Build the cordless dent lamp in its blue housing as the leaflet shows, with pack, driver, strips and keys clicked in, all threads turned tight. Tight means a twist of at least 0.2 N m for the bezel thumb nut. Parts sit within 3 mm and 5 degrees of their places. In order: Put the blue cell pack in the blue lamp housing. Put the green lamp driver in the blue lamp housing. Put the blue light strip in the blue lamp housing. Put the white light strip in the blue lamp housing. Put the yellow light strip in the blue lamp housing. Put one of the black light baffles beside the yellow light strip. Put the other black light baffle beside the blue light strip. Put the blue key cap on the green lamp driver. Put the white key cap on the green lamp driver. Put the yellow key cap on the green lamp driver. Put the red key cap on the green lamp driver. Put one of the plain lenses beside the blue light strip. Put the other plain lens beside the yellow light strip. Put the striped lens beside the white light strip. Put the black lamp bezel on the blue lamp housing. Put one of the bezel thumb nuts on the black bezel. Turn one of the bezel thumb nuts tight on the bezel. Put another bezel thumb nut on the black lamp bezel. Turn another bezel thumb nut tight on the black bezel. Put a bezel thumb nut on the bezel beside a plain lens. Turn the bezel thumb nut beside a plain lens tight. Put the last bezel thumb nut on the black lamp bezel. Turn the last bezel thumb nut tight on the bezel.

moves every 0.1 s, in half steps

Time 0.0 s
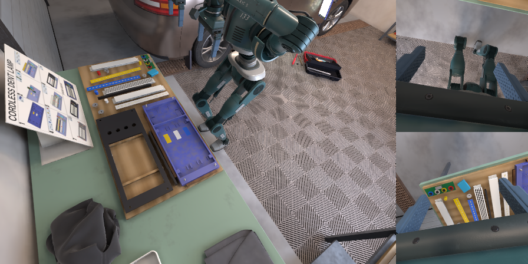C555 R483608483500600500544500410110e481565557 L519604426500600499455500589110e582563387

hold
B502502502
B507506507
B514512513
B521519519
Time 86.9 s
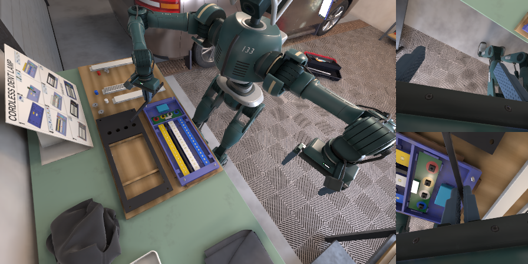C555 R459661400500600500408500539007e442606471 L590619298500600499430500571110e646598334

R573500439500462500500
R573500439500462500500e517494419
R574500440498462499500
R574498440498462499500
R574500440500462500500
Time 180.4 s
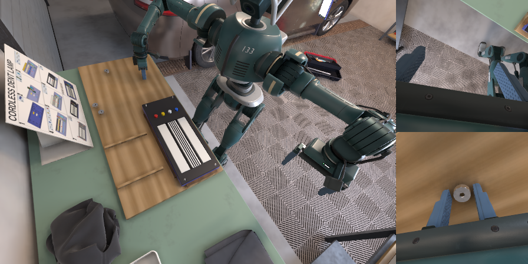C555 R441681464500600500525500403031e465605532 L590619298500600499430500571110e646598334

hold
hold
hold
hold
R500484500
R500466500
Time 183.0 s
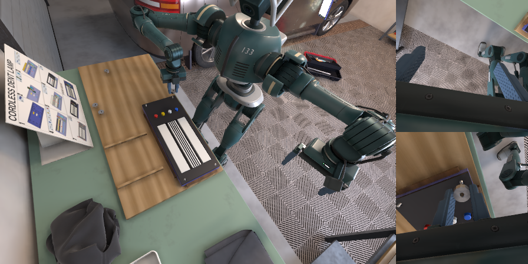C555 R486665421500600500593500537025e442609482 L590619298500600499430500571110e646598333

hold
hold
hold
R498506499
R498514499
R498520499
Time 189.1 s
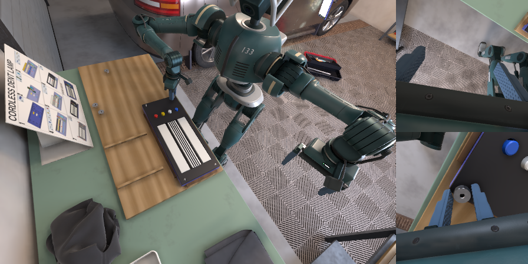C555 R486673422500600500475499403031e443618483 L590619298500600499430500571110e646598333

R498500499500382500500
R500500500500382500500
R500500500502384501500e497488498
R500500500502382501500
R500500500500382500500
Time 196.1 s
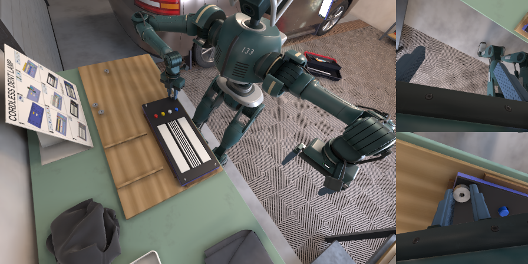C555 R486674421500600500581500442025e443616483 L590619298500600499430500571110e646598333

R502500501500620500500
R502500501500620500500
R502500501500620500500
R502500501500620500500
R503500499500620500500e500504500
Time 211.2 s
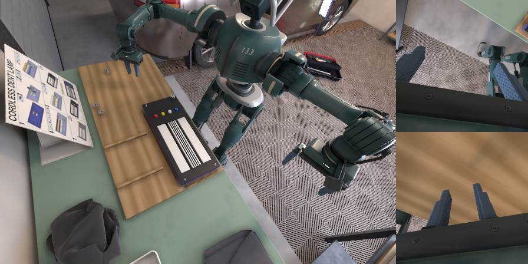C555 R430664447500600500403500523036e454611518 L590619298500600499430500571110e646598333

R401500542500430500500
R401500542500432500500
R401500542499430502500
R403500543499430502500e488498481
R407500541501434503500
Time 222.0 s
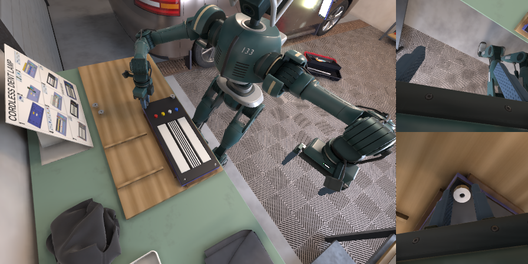C555 R454673403500600500521500598031e447633477 L590619298500600499430500571110e646598333

R500500500500384500500
R500500500500384500500
R500500500500384500500
R500498500500384500500
R500500500500384500500
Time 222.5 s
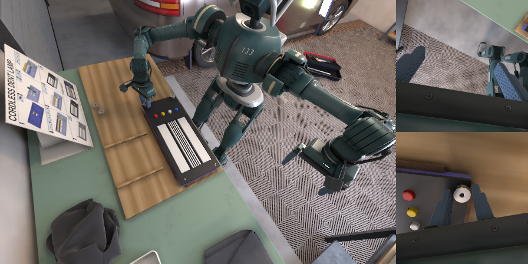C555 R454673404500600500417500556031e445629477 L590619298500600499430500571110e646598333

R498500499498382499500
R500500500500384500500
R500500500500384500500
R500500500500384500500
R500500500500382500500
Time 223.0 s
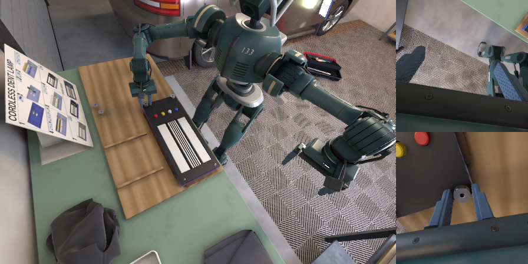C555 R454673403500600500412500453031e444626477 L590619298500600499430500571110e646598333

R500500500500382500500
R500500500500384500500
R500500500500384500500e496484502
R500500500500382500500
R500500500500384500500
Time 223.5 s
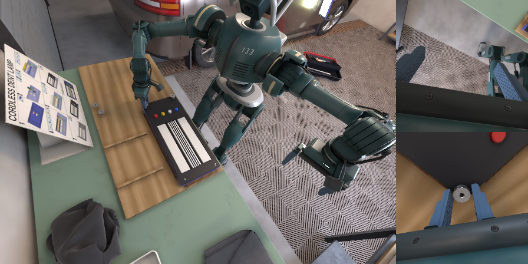C555 R454673403500600500502500400031e444623478 L590619298500600499430500571110e646598333

R500500500500384500500
R500500500500384500500
R500500500500384500500
R500500500500384500500
R500500500502400501490
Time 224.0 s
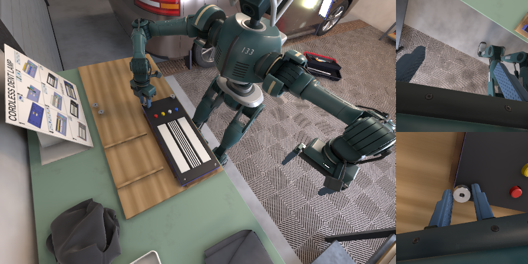C555 R455673403500600499584500445031e443621478 L590619298500600499430500571110e646598333

R500500500502480501500
R500500500500568500500
R500500500500610500500
R500500500500618500496
R500500500500618500500
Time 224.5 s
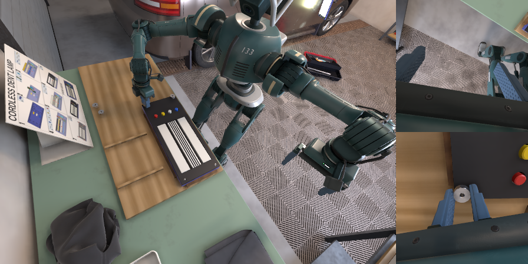C555 R454673403500600500558500418025e444622478 L590619298500600499430500571110e646598333

R500500500500618500500
R500500500500620500500
R500500500500618500500
R500500500500618500500e501502498
R500500500500618500500
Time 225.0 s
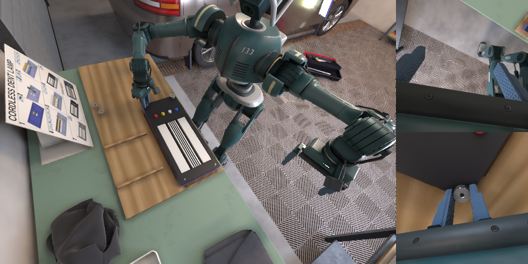C555 R454673403500600500453500412025e444624478 L590619298500600499430500571110e646598333

R500500500500618500500
R500500500500618500500
R500500500500618500500
R500500500500618500500
R500500500502618501500
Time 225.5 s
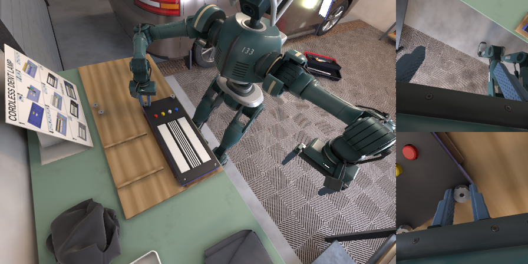C555 R454674403500600499400500502025e445627478 L590619298500600499430500571110e646598333

R500500500500618500500
R500500500500618500500
R500500500500618500500
R500500500500620500500
R500500500500620500500
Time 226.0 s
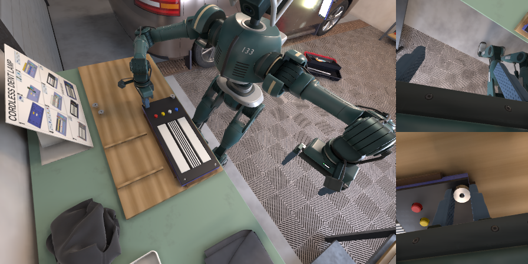C555 R454674403500600499456501590025e446630477 L590619298500600499430500571110e646598333

R500500500500618500500
R500500500500618500500
R500500500500618500500
R500500500501618498500
R500500500501618498500
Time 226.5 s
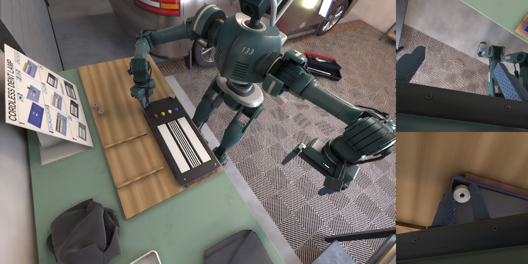C555 R454674403500600499560500580025e447634477 L590619298500600499430500571110e646598333

R500500500500610500500
R500500500500570500500
hold
R500500500500504500500
hold
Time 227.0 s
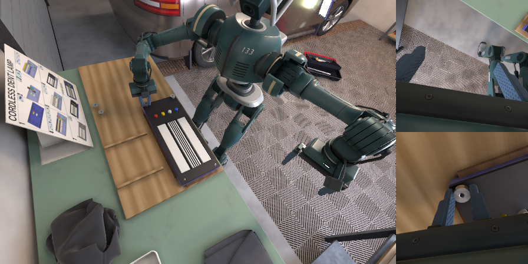C555 R454674403500600499592500538025e448637476 L590619298500600499430500571110e646598333

hold
R500500500500450500510
R500500500500400500506
R500500500500382500500
R500500500500382500500
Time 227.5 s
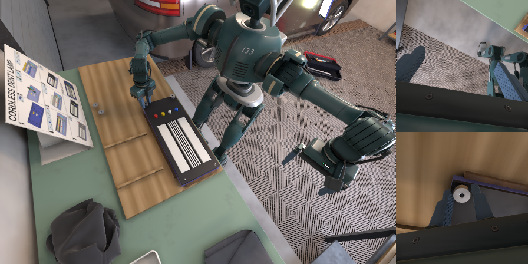C555 R454674403500600500547500588031e447634477 L590619298500600499430500571110e646598333

R500500500500380500500
R500500500500380500500
R500500500500380500500
R500500500500380500500
R500500500500380500500
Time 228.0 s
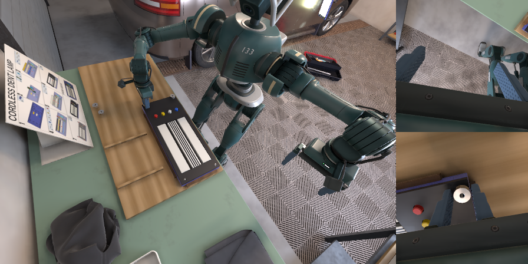C555 R454674403500600500441500581031e446630477 L590619298500600499430500571110e646598333

R500498500498382499500
R500500500498380499500
R500500500500380500500
R500500500500382500500
R500498500500382500500
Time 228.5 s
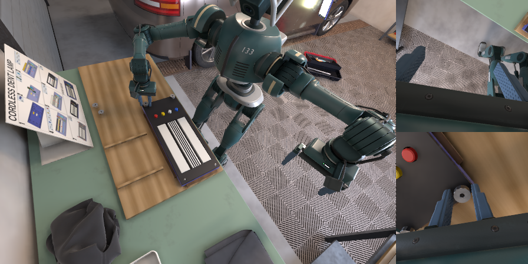C555 R455674403500600500400500494031e445627477 L590619298500600499430500571110e646598333

R499500502500380500500
R500500500500380500500
R500500500500380500500
R500500500498380499500
R500500500500380500500
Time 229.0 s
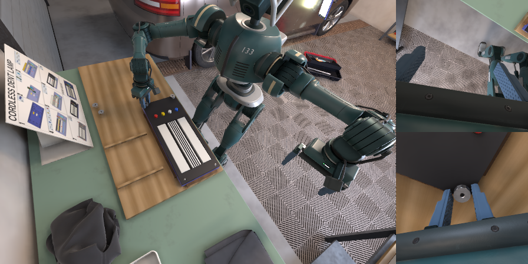C555 R454674404500600499472499404031e444624478 L590619298500600499430500571110e646598333

R500500500500380500500
R501500498500380500500
R500500500500382500500
R498500499500382500500e497484498
R498500499500380500500
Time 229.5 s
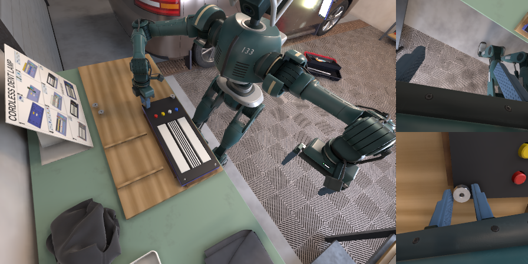C555 R454674403500600499574500432031e443621478 L590619298500600499430500571110e646598333

R499500502500380500500
R502500501500398500491
R500500500500480500500
R500500500500568500500
R500500500502612501500
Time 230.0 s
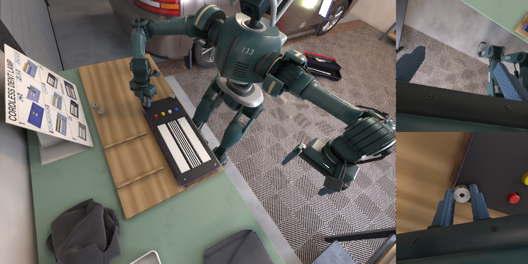C555 R454674403500600499585500447025e443621478 L590619298500600499430500571110e646598333

R500500500500620500500
R500500500500620500496
R500500500500618500500
R500500500500618500500
R500500500500620500500
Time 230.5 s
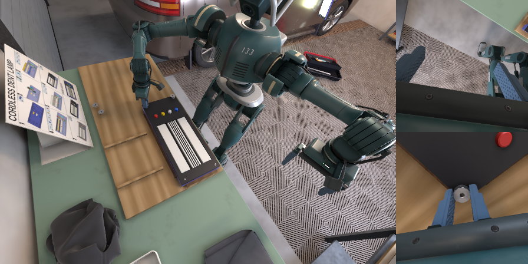C555 R454674403500600500490500401024e444623478 L590619298500600499430500571110e646598333

R500500500500620500500
R500500500500620500500
R500500500500620500500
R500500500500620500500
R500500500500620500500
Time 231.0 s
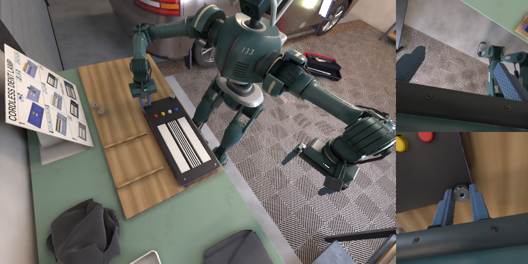C555 R454674403500600500406500466024e445626477 L590619298500600499430500571110e646598333

R500500500500620500500e502506501
R500500500500620500500
R500500500500620500500
R500500500500620500500
R500500500500620500500
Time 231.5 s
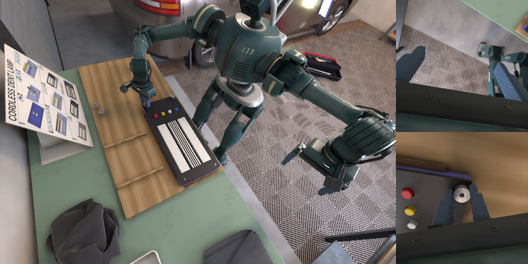C555 R454674403500600500428500569024e445629477 L590619298500600499430500571110e646598333

R500500500500620500500
R500500500500620500500
R500500500500618500500
R500500500500618500500
R500500500500620500500
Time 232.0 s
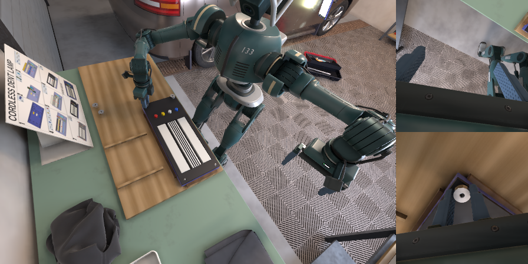C555 R454674403500600500530500595024e447633477 L590619298500600499430500571110e646598333

R500500500500620500500
R500500500500620500500
R500500500500612500500
R500500500500570500500
R500500500500526500500
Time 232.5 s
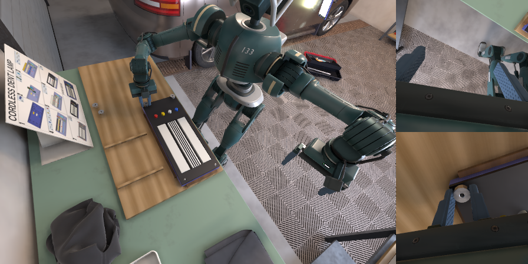C555 R454674403500600499592500539024e448637476 L590619298500600499430500571110e646598333

hold
hold
R500500500500450500510
R500500500500400500506
R500500500500382500500
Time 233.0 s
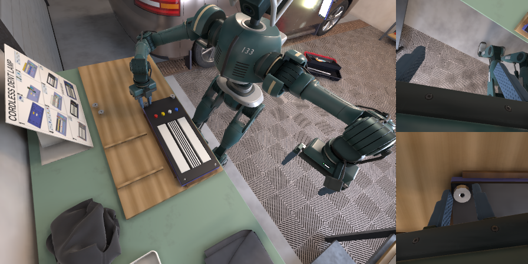C555 R454674403500600499565501576030e448635476 L590619298500600499430500571110e646598333

R500500500500382500500
R500500500500380500500
R500500500500380500500
R500500500500380500500
R500500500500380500500
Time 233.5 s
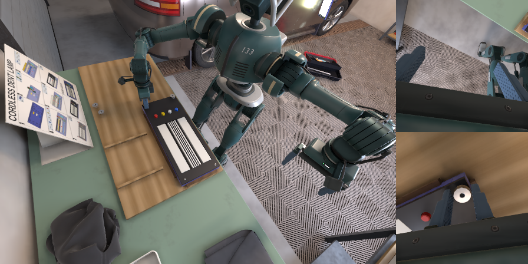C555 R454674403500600500461500592030e446631477 L590619298500600499430500571110e646598333

R500500500500380500500
R500498500500380500500
R500500500500380500500
R500500500498382499500
R499500502500380500500
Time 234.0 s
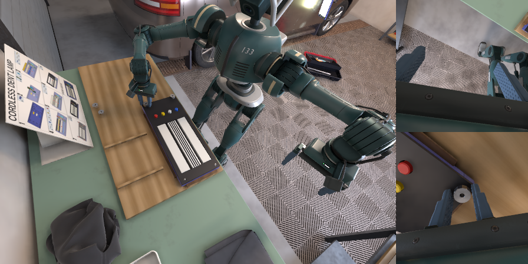C555 R454674403500600500400500505030e445628477 L590619298500600499430500571110e646598333

R500498500500380500500
R500500500500380500500
R500500500500382500500
R500500500500380500500
R500500500500380500500
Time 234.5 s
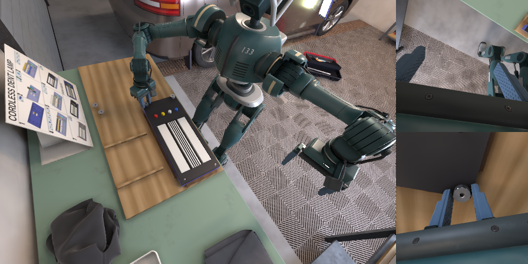C555 R454674403500600500451500413030e444625478 L590619298500600499430500571110e646598333

R500500500500380500500
R500500500500380500500e497484498
R500500500500380500500
R500500500501380498500
R500500500500382500500
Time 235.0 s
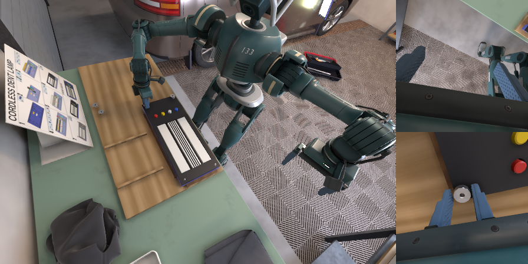C555 R454674403500600500557500418030e443622478 L590619298500600499430500571110e646598333

R498500499500380500500
R500500500500380500500
R500500500500396500491
R500500500500480500500
R500500500500568500500
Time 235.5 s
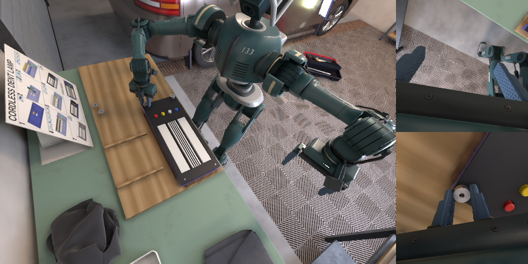C555 R454674403500600500594500466025e443620478 L590619298500600499430500571110e646598333

R500500500500612500500
R500500500500620500500
R500500500500620500496
R500500500500620500500
R500500500500620500500
